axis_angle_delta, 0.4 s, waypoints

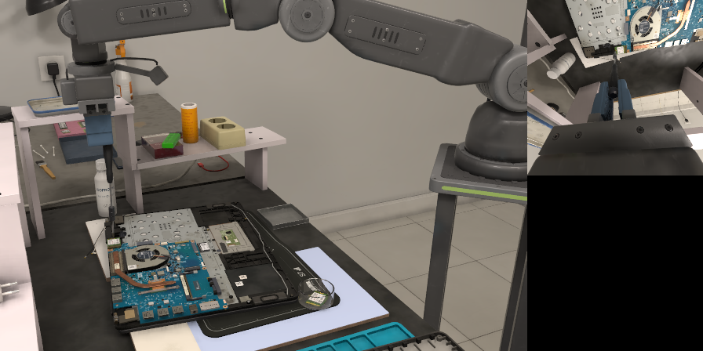R 600 191 209, 0 0 -100, -64 77 0, 13. Camera 42 901 477, 34 -87 -36, -93 -36 0

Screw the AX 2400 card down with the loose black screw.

position: 0.1 -0.2 -0.7; rotation: 0.01 -0.01 -1.00 43.3; gripper: 0.7
